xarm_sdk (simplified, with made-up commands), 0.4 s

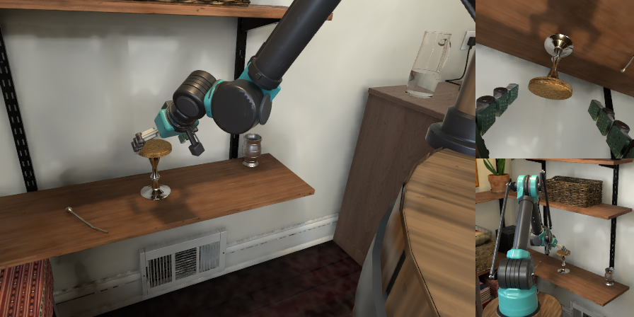R 200 753 175, 24 66 -71, -94 34 0, 116. Camera -383 178 549, 77 45 -45, 53 -85 7
arm.set_servo_cartesian([199.9, 752.9, 174.6, -179.6, 44.9, -109.7])
arm.set_gripper_position(850)

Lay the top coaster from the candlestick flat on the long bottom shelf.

arm.set_servo_cartesian([224.2, 795.2, 160.3, -180.2, 45.1, -110.1])
